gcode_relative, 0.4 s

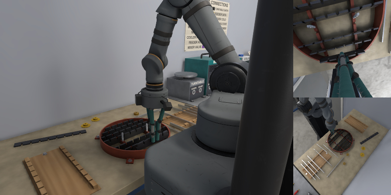R 381 -81 56, 0 1 -100, 49 -87 -1, 10. Base. Camera -122 402 440, 72 -63 -30, -66 -75 -1

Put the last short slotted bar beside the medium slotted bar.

G91 G1 X-1.7 Y-0.1 Z-8.9 A0.0 B0.0 C0.0 S0.0
